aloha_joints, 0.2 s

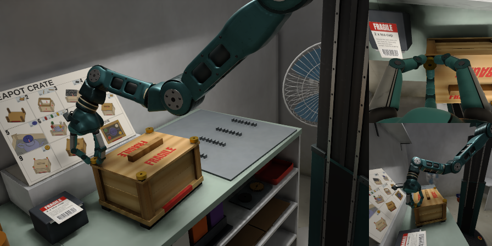R joints 47 42 62 31 -79 128, 502 -371 178, -1 0 -100, -100 -9 1, 20, tips 0 -17 152, 14 8 151, -18 10 153. Torso joints 837. Base. Camera 453 575 619, -23 -90 -37, -95 29 -11
[0.819, 0.732, 1.082, 0.542, -1.378, 2.243, 0.14, 0.000, -0.017, 0.152, 0.014, 0.008, 0.151, -0.018, 0.010, 0.153, 0.837, 0.000, 0.000, 0.000]

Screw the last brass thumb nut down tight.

[0.811, 0.697, 1.150, 0.497, -1.348, 2.351, 0.12, 0.000, 0.011, 0.134, -0.017, -0.010, 0.126, 0.018, -0.011, 0.125, 0.837, 0.000, 0.000, 0.000]
